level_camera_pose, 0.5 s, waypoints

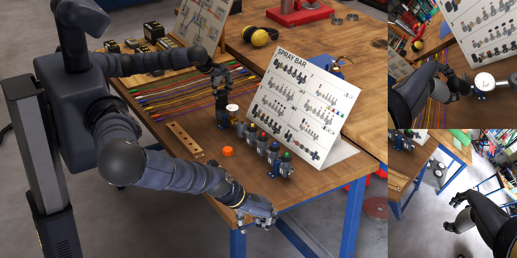R 113 1003 1042, 0 100 1, 96 0 28, 48, tips 15 15 125, 24 78 125, 6 78 126, -10 40 66, -21 39 59. L 56 1004 1767, 0 100 0, -68 0 -74, 42, tips 15 -18 125, 24 -75 126, 6 -75 125, -10 -41 65, -22 -39 59. Base. Camera 1985, -3 55 84, 100 5 0
R528751511500600501596500528048t500500500i500500500m500500500r500500500l500500500 L514751692500600500432500426042t500500500i500500500m500500500r500500500l500500500 B500500500

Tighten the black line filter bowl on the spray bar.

R528751510500600501596500528048i500499500 L514751692499600500408499460024t501481496i499509498m499508498r500500498l501500498
